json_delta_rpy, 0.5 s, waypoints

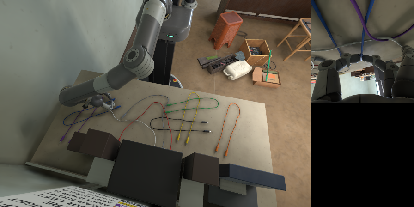R 458 -220 20, -44 38 -82, -77 -62 13, 4, tips 0 -18 158, 30 113 166, 0 10 161, -30 97 175. Base. Camera 817 158 863, -42 -10 -90, -22 98 0

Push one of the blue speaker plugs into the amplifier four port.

{"arm": {"position": {"x": 15.3, "y": 32.4, "z": 72.4}, "rotation": {"roll": -0.7, "pitch": 1.1, "yaw": -14.2}, "grip": 0.00, "thumb": {"thumb_x": 0.0, "thumb_y": 9.7, "thumb_z": -5.2}, "index": {"index_x": 0.0, "index_y": -15.4, "index_z": 8.8}, "middle": {"middle_x": 0.0, "middle_y": -13.9, "middle_z": -8.8}, "ring": {"ring_x": 0.0, "ring_y": -4.7, "ring_z": 2.2}}, "base": {"forward": 0.2, "left": 0.0, "turn_left": 0.0}}
